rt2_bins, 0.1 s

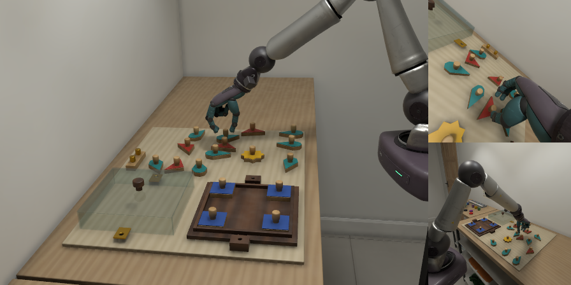R 570 -220 85, 0 0 -100, 97 -23 0, 33, tips 15 23 125, 24 71 125, 6 70 125, -10 41 66, -22 39 60. Base. Camera 684 1126 626, -6 -92 -40, -100 8 -4

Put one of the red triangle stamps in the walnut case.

0 128 127 127 128 128 128 169 128 128 128 128 128 128 128 128 128 128 128 128 128 128 128 128 128 128
